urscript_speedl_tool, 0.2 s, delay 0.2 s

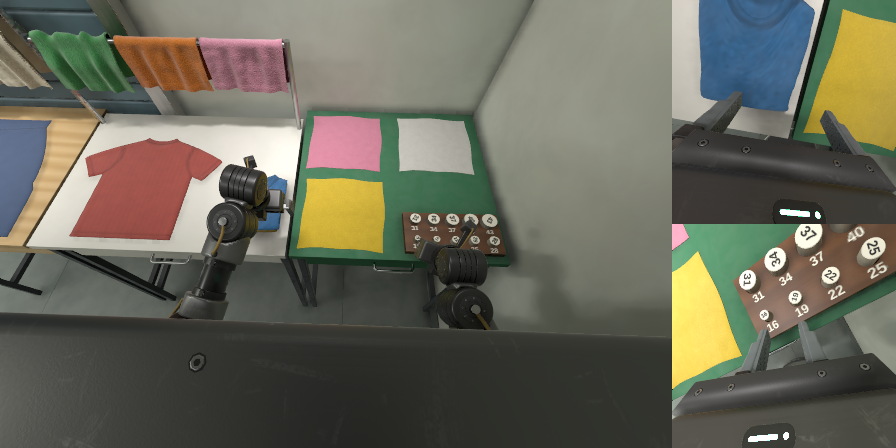R 248 703 301, 3 84 54, 94 16 -30, 40. L -180 660 397, 1 96 29, 100 0 -4, 110. Base. Camera 1563, 0 88 48, 100 0 0

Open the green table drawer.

speedl(in_tool([-0.100, -0.039, -0.013, 0.08, 0.17, 0.61]), a=5) # right
rq_move(163) # right
speedl(in_tool([0.000, 0.000, 0.000, 0.00, 0.00, 0.00]), a=5) # left
rq_move(0) # left
set_base([0.000, 0.000, 0.00])
